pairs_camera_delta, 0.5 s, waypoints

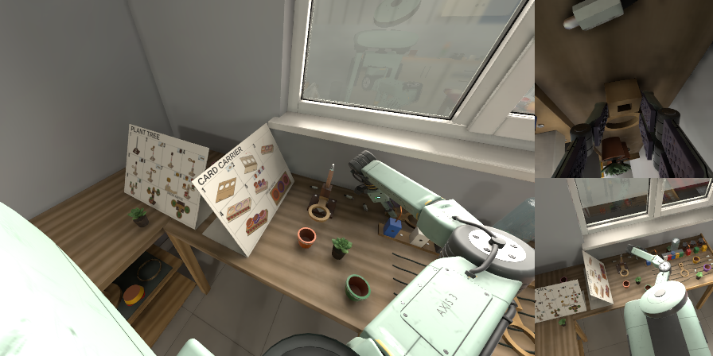R 477 117 705, 65 66 37, 42 -72 55, 34. Base. Camera 574, 0 -77 -64

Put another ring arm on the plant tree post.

position x=-99 y=-66 z=-44 rotation rx=+9.8 ry=-25.4 rz=+4.8 grip=-10
